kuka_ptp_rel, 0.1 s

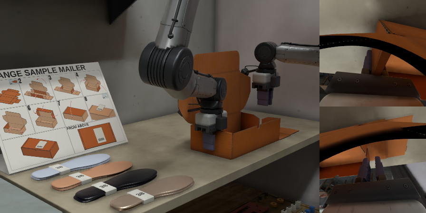R joints -13 22 -24 115 14 -93 15, 274 -207 922, 0 0 -100, 25 -97 0, 16. L joints -4 23 -58 100 9 -78 73, 197 94 830, 0 0 -100, 25 -97 0, 9. Torso joints 596. Base. Camera -760 857 1193, 84 -51 -20, -52 -85 -1

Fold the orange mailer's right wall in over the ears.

R: PTP_REL {A1 0.06, A2 1.74, A3 1.74, A4 -2.84, A5 2.22, A6 2.86, A7 -2.06}
R: GRIP(29.5)
L: GRIP(0.0)
